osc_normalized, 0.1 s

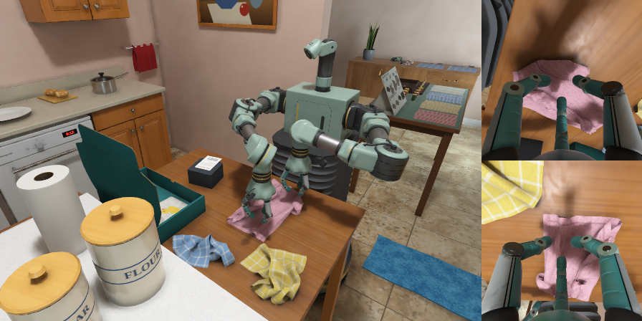R 584 61 72, 0 0 -100, -45 -89 0, 35, tips 0 -26 146, 22 12 146, -23 12 146. L 381 90 77, 0 0 -100, 44 90 0, 40, tips 0 28 147, 24 -14 146, -24 -14 146. Base. Camera 1204 470 710, -68 -54 -50, -61 79 -1

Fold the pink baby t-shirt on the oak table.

[0.000, 0.041, -0.014, 0.013, 0.004, 0.119, 0.50, 0.000, 0.000, 0.000, 0.000, 0.000, 0.000, 0.000, 0.000, 0.000, -0.008, 0.046, -0.014, 0.002, 0.002, 0.120, 0.43, 0.000, 0.000, 0.000, 0.000, 0.000, 0.000, 0.000, 0.000, 0.000, 0.000, 0.000, 0.000]
